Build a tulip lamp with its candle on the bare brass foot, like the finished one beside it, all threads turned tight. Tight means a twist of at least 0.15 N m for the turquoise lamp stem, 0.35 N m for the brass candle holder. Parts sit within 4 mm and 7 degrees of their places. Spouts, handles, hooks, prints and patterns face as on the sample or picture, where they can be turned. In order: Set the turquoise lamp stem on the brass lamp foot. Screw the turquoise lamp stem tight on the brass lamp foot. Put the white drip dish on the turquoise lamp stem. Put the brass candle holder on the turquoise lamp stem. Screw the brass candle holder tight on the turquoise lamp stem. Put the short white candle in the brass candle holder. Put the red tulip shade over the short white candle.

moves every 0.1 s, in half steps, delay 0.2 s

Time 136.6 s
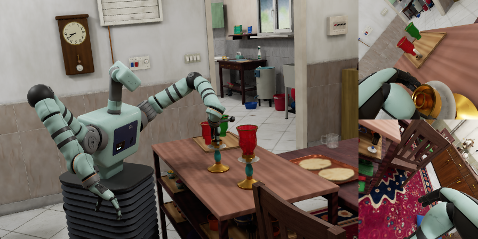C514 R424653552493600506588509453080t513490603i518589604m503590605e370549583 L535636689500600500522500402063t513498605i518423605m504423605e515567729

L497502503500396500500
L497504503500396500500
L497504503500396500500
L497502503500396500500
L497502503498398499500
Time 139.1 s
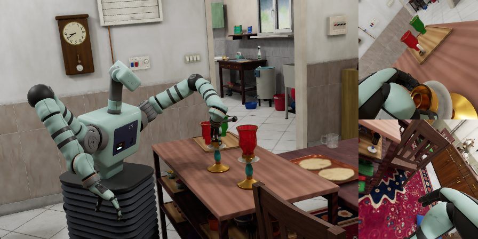C514 R424653552493600506588509453080t513490603i518589604m503590605e370549583 L536637689500600499523500403048t516491605i517432605m503430605e516569730

L495502502500600500500t496483498i499509499
L497502503500600500500t496479497i499512499m500507499
L496504505500600500500t498470493i499518497m500510498
L496504505500600500500t501457486i499526494m500515497
L498504504500600500500t502455485i499527493
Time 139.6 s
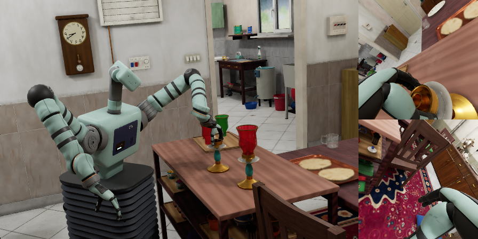C514 R424653552493600506588509453080t513490603i518589604m503590605e370549583 L536637688500600500434500424050t514493604i518431605m504430605e512562737

L498504504500600500500t502454483i499529492m501517496
L498504504500600500500t502455484i498528492
L500504504500600500500t501459487i498525494m501515497e469530595
L500504504498600499500t500465491i498520496m500512498
L500504504497600501500t499472495i499515498m500509499
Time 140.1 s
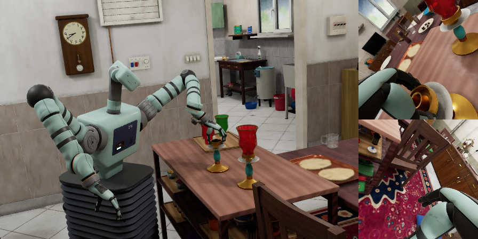C514 R424653552493600506588509453080t513490603i518589604m503590605e370549583 L535637688500600501402500518048t514492605i519433605m504431605e507566759

L501504503498594499500t498479497i499511499m500507499
L504502502496558498500t498484498i499508499m500505499
L504502500498520499500t498486499i499505500m500504500
Lt500480498i499508499m500505500
L499502497498502499500t502468494i499514498m500509499
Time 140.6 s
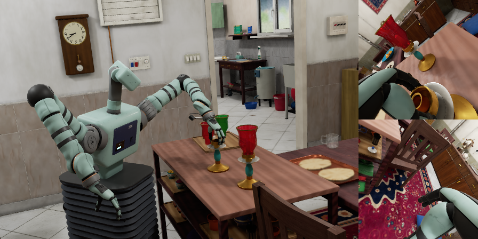C514 R424652553493600506588509453080t513490603i518589604m503590605e371550583 L535637689500600500438500579049t512494604i518433605m504431605e501574775

Lt504455486i499523494m500513497
Lt505451483i499526493m501515496
L498502499500500500500t503462490i499520495m501512497
L499502502500498500500t500487499i499507499m500504499
L500500504500492500500t500502500i500499500m500499500
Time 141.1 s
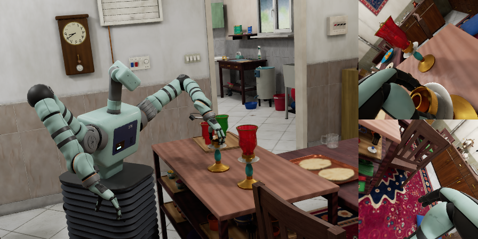C514 R424652553493600506588509453080t513490603i518589604m503590605e371549583 L535637689500600500439500579048t513493604i519434605m503431606e501574775

L500498506500484500500t500502500i500498500
L500498506500474500500t500502500i500498500m500498500
L500500504500452500500t499502500i499498500m500498500e506480481
L498502504501430498500t500505500i499493500m500493500
L499502502501410498500t500503500i499492500m500494500
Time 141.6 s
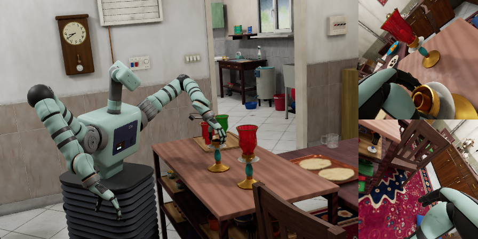C514 R424653552493600506588509453080t513490603i518589604m503590605e370549583 L535637690500600500430500571053t513496605i519431605m503429606e500574776

L500502500500398500500t500501500i499493500m500496500
L500502500500394500500t500499500i499498500e529452401
L499502502501394498500i500501500
L497500501503394499500t500499500
L497502503502394501500
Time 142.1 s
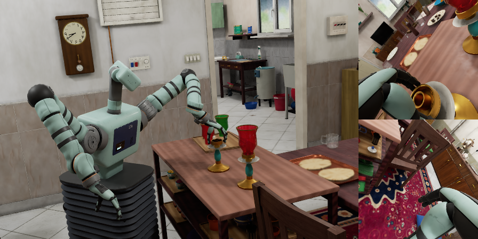C514 R424652552493600506588509453080t513490603i518589604m503590605e371549583 L536637690500600500400500494064t513499605i518422606m503423606e507565758

L497502503500394500500
L497502503500394500500
L497504503500394500500
L497502503500394500500
L497502503500394500500
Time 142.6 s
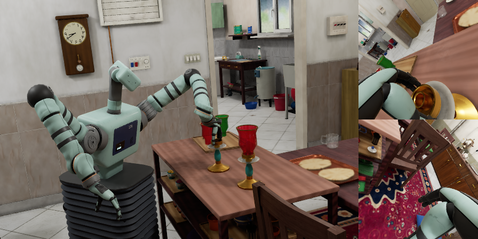C514 R424653552493600506588509453080t513490603i518589604m503590605e370549583 L536636691500600500462500408062t513498604i518423606m503423606e513563735

L498504504499396502500
L498504504499396502500
L497502503500396500500
L497502503500396500500
L498502504500396500500
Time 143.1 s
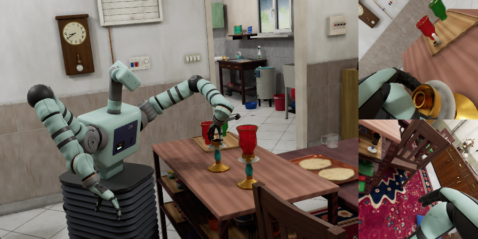C514 R424653552493600506588509453080t513490603i518589604m503590605e370549583 L535636691499600500551500414062t513498604i518423606m503423606e517571731

L498504504500396500500
L497504503500394500500
L497502503500394500500
L497502501498402499500e479510571
L496502500498440499500
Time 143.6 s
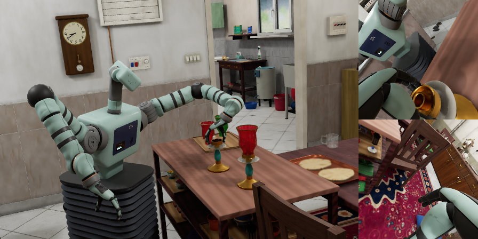C514 R424653552493600506588509453080t513490603i518589604m503590605e370549583 L535637691499600500600501507062t513498604i518423606m503423606e519582746

L496500500498478499500
L498502499
hold
hold
hold
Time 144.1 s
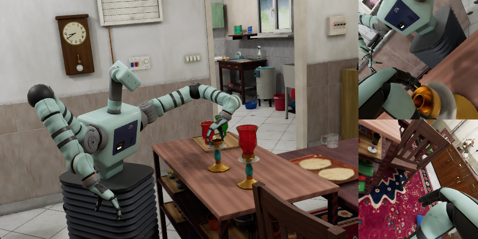C514 R424652552493600506588509453080t513490603i518589604m503590605e370549583 L535636690499600500590501544062t513498604i518423606m503423606e516584757

hold
L498502504
hold
hold
hold
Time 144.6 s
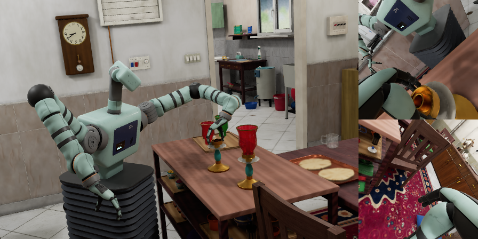C514 R424652552493600506588509453080t513490603i518589604m503590605e370549583 L535637691500600499590501543062t513498604i518423606m503423606e516584757

L497502501500504500500t500494500i500505500m500505500
L497502501500512500500t500489500i500510500m500511500
L497504501501536498500t500495500i500502500m500502499
L497506501501564498500t501482499i499509500m500504499
L498504499500584500500t502467493i499517497m500507498
L498504499502594501500t503456487i499526495m500513498
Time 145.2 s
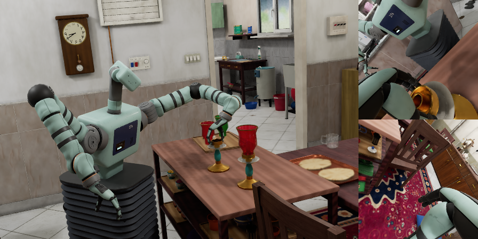C514 R424652552493600506588509453080t513490603i518589604m503590605e370549583 L535637691500600499593501536052t513494605i518430606m503430606e517584754

L496504498502600501500t502458487
L494504498500602500500t502455484i500529492m501517496
L494504500500600500500
L494504500502600501500t499458485i499527493m501515496
L496504500503600499500t498463489i498522495m500513498
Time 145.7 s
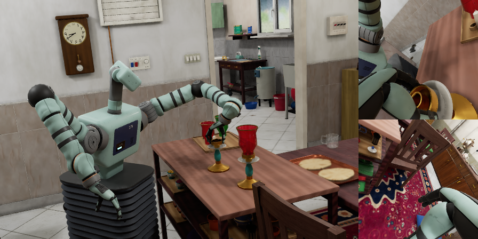C514 R425653552493600506588509453080t513490603i518589604m503590605e370549583 L536637691500600499589500455047t516491605i517432606m503430605e519578737

L495504502500602500500t497470493i498517497m500510498
L495504502502602501500t496477496i499512498m500507499
L495504502502600501500t495482497i499509499m501506499
L495504502500600500500t495484498i499507499m501505499
L497504503500602500500t495482498i499509499m501506499
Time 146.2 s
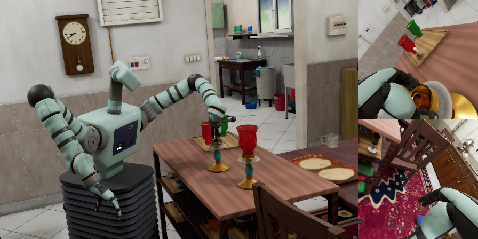C514 R424653552493600506588509453080t513490603i518589604m503590605e370549583 L536637691500600500506500400048t516492605i518432605m503431605e516568731

L497504503500602500500t496473495i499515498m500509499
L497504503500600500500t499461489i499524495m500514497
L497504503500600500500t500455484i499528493m500516496
L496504505500602500500t501454483i499529492m500518496
L496504505500600500500
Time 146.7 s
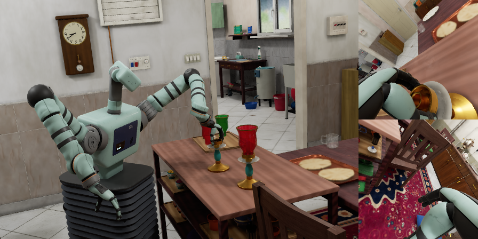C514 R424653552493600506588509453080t513490603i518589604m503590605e370549583 L536637690500600500428500430048t515492604i518431605m504430605e511563742

L496504505500600500500t500458486i498527493m501517496
L498504506500600500500t499464490i498523495m501514497e466530592
L498506506500600500500t498472494i498517497m501512498
L498506506499602502500t498479496i499512498m500509498
L500504506497594501500t497484498i499509499m500507499
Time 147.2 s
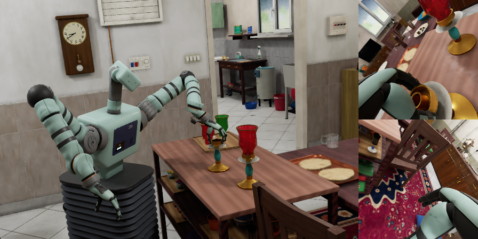C514 R424653552493600506588509453080t513490603i518589604m503590605e370549583 L535637690500600501404500527047t514491605i519432605m504430605e505568766

L502504505496558498500t497487498i499507499m500506499
Lt497484498i499509499m500507499
Lt498474495i499514498m500510498
Lt500461489i498523495m500514497
Lt501464491i499521496m500513497
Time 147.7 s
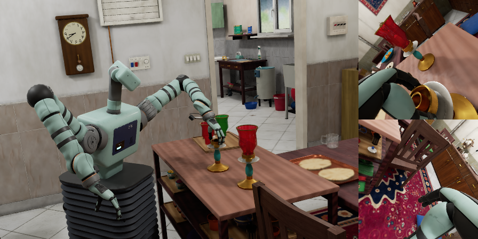C514 R424652553493600506588509453080t513490603i518589604m503590605e371549583 L535637690501600500439500579049t514492604i519432605m504430605e500574777

L500500504500498500500t500488499i500507499m500504499
L500498506500492500500t500501500i500499500m500499500
L500498506498484499500t500502500i500498500m500498500
L500498504498474499500t500503500i500498500m500498500
L498500504500452500500t499503500i500498500m500498500
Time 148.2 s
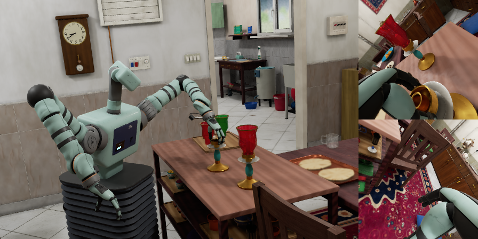C514 R424653552493600506588509453080t513490603i518589604m503590605e371549583 L535637690500600501437500578050t514493604i519431605m504430605e500574777

L497502501500428500500t499505500i499495500m500495500e517470459
L499502502500410500500i498494500m500494500
L501500503500398500500t499502500
L500500500501394498500i499498500m500499500
L498502499501394498500i500501500m500501500
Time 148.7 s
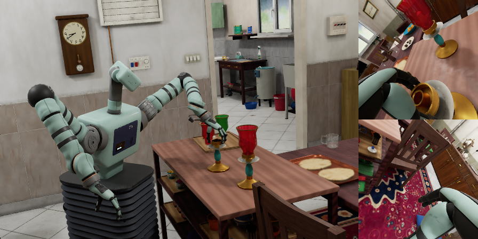C514 R424652552493600506588509453080t513490603i518589604m503590605e371549583 L535637691500600500406500534061t514498604i519424605m503424605e503570769

L497502501500394500500e521468398
L497502503502394501500m500501500
L497502503502392501500
L497504503500394500500
L498504504500396500500
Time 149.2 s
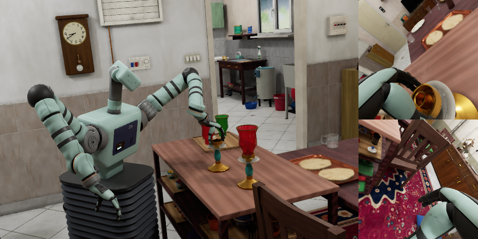C514 R424652552493600506588509453080t513490603i518589604m503590605e370549583 L535637691500600500421500438063t513498604i518423605m503423605e511562744

L498502504500396500500
L497502503500394500500
L497502503500394500500
L498502504500396500500
L498504504500396500500
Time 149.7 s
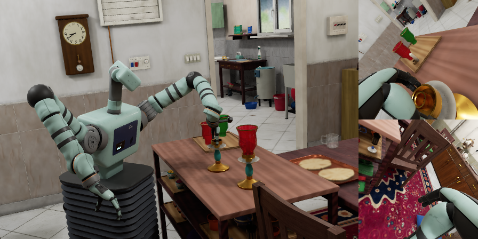C514 R424653552493600506588509453080t513490603i518589604m503590605e370549583 L535637692500600500512500401063t513498604i518423605m503423605e515567731

L497504503498396499500
L497502503498396499500
L497502503500396500500t500499500
L497504503500394500500
L497504501498394499500
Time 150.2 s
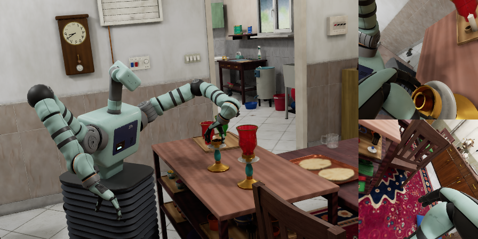C514 R424653552493600506588509453080t513490603i518589604m503590605e370549583 L535637691500600500591500458063t513499604i518423605m503423605e519578740

L497502501498402499500
L497500501497440501500
L497500501498480499500
hold
hold
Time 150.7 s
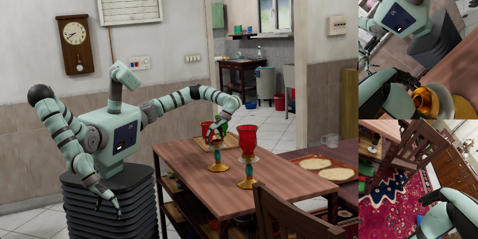C514 R424652553493600506588509453080t513490603i518589604m503590605e370549583 L535637692500600500592500540062t513498604i518424605m503423605e516585757

hold
L497502501
L497502501500502500500t500494500i500506500m500506500
L497502501500504500500t500489500i500511500m500511500
L499504502500522500500t500489500i500506500m500503500
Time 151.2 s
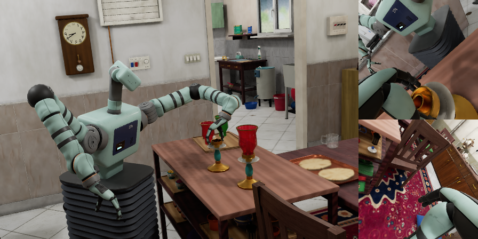C514 R424653552493600506588509453080t513490603i518589604m503590605e370549583 L534637691500600500590500543062t513498604i518424605m503423605e516585758

L497504501500550500500t501475497i499513499m500505499e513486458
L496506498500576500500t502461491i499520497m500509498
L496506498500592500500t503457487i499524495m500512497
L496506500500598500500t503454484i499528492m500516496
L494506500500600500500m501516497
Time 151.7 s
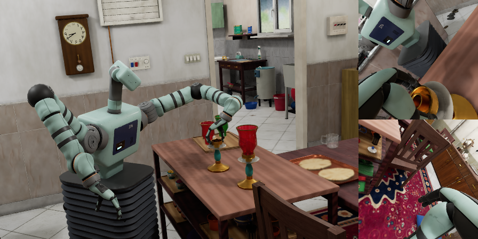C514 R424652553493600506588509453080t513490603i518589604m503590605e370549583 L535637692500600499600500509049t514493604i518432605m503430605e519584750

L494506500502602501500
L494504500503602499500t499457486i500525494m501513498
L494506500502602501500t497462489i500520495m501510498
L495506502502602501500t495470494i500515498m501507499
L495506502502600501500t493478497i500510499m501505500
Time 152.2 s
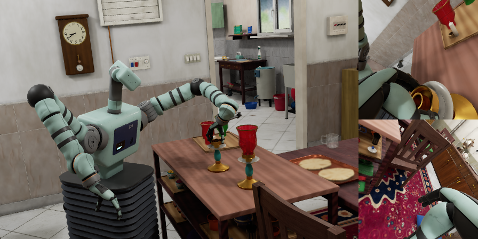C514 R424653552493600506588509453080t513490603i518589604m503590605e370549583 L536637692500600499566499425047t517492605i517433605m503432605e519575735

L495506502502600501500t493483498i500507500m501503500
L495506502502602501500t493486498i500506499
L495508502502602501500t495482498i499508499m500505499
L496508505500600500500t497472494i499516497m500510498
L496506505500600500500t500459487i498525494m500515496
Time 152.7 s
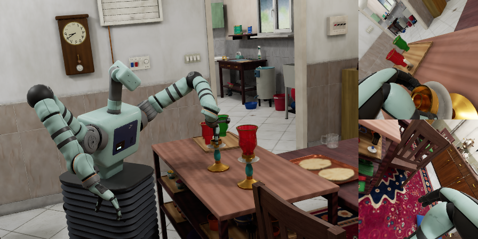C514 R424653552493600506588509453080t513490603i518589604m503590605e370549583 L536637691500600500477500403050t514493604i519432606m504430605e514565734

L496506505502600501500t501455485i498528493m500517496
L496508505502602501500t501455484i498529492m500518496
L496508505499602502500
L495506507499600502500t500459487i499526494m500516497
L494506508500600500500t499465490i499522495m501513497
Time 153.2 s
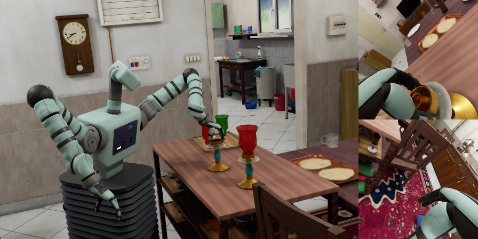C514 R424653552493600506588509453080t513490603i518589604m503590605e370549583 L536637690501600501408501462048t513491604i518432605m504430605e510563749

L497508507500600500500t499471494i499518497m501511498
L498508506499600502500t498478496i498513498m501509498
L500508506499602502500t498482497i498511499m500507499
L501506507498578499500t498484498i499509499m500506499
L505504504496538498500t498480497i499511499m500508499
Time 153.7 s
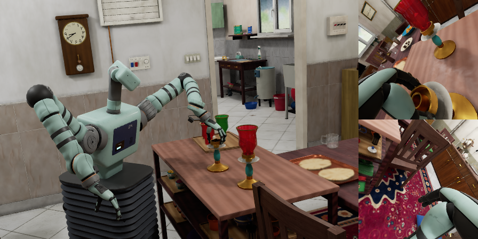C514 R424653552493600506588509453080t513490603i518589604m503590605e370549583 L534637690500600501415499553048t513492605i519432605m504430605e502572773

Lt500470494i499516497m500511498
Lt502457487i499524494m500514497
Lt503453484i499526493m500516496
L501504503500498500500t501474496i499513498m500508499
L501502507500494500500t500501500i499499500m500499500
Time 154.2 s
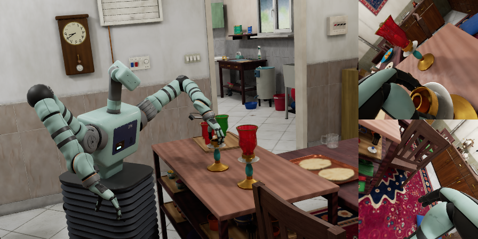C514 R424652553493600506588509453080t513490603i518589604m503590605e371549583 L534637691500600500439500579048t512493604i519434605m504431605e499575778

L501500507500488500500t501502500i499498500
L501500507498480499500t500502500i499498500m500498500e494488500
L500500506501464498500t499502500i499498500m500498500
L498500506501440498500t499502500i499498500m500497500
L498502504500418500500t500504500i499493500m500494500
